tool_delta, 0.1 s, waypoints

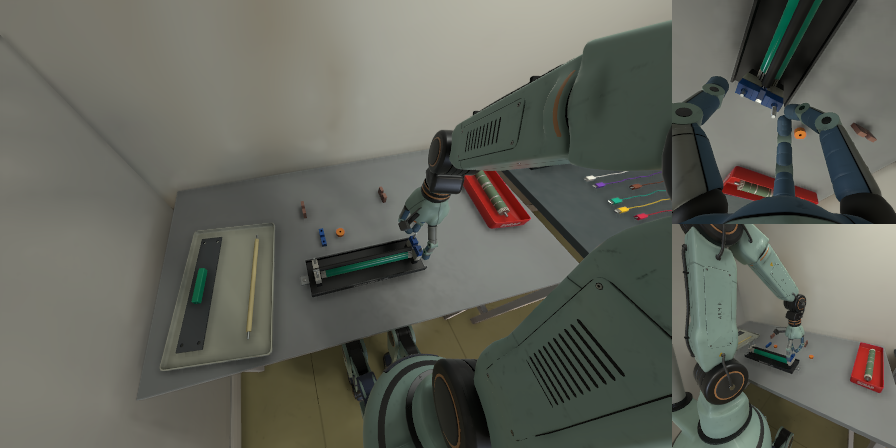R 206 503 317, 0 100 0, -22 0 97, 45, tips 0 -74 146, 8 5 147, -7 5 147. Base. Head -14 56. Camera 591, 0 83 56, 100 0 0

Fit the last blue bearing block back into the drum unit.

R516508479501500499501t500498500i499500500m501499500 B501500500 E501497
